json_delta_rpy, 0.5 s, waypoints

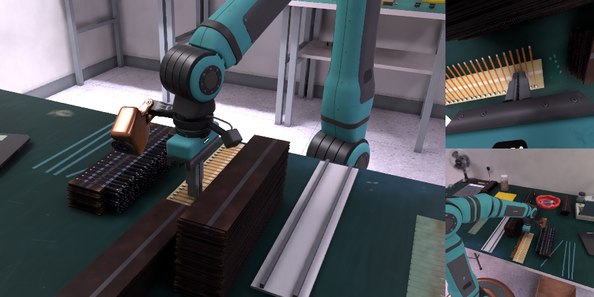R 531 -204 15, -1 0 -100, 100 -6 -1, 2. Camera 1165 100 470, -82 -33 -47, -37 93 1

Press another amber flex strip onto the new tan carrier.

{"arm": {"position": {"x": -23.8, "y": 1.3, "z": 0.9}, "rotation": {"roll": 0.0, "pitch": -0.1, "yaw": 0.0}, "grip": 0.06}}
